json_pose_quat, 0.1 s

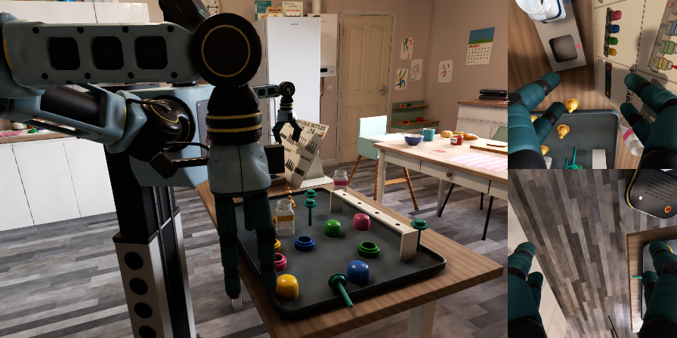R 291 -448 293, 0 -1 -100, -34 94 -1, 112, tips 19 -66 131, 19 66 131, -19 66 131, -19 -66 131. L 258 611 207, -1 1 -100, 89 46 0, 64, tips 18 40 131, 19 -40 131, -19 -40 131, -19 40 131. Base. Camera 374 -766 492, -19 94 -29, 98 18 -5
{"right": {"position": [0.291, -0.448, 0.293], "rotation": [0.001, -0.172, 0.985, -0.003], "gripper": 0.112, "thumb": [0.019, -0.066, 0.131], "index": [0.019, 0.066, 0.131], "middle": [-0.019, 0.066, 0.131], "ring": [-0.019, -0.066, 0.131]}, "left": {"position": [0.258, 0.611, 0.207], "rotation": [0.007, -0.521, -0.854, -0.002], "gripper": 0.064, "thumb": [0.018, 0.040, 0.131], "index": [0.019, -0.040, 0.131], "middle": [-0.019, -0.040, 0.131], "ring": [-0.019, 0.040, 0.131]}, "base": [0.000, 0.000, 0.000]}

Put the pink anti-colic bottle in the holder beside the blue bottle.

{"right": {"position": [0.291, -0.449, 0.293], "rotation": [0.001, -0.172, 0.985, -0.002]}, "left": {"position": [0.325, 0.566, 0.235], "rotation": [0.002, -0.565, -0.825, 0.001], "gripper": 0.065}}
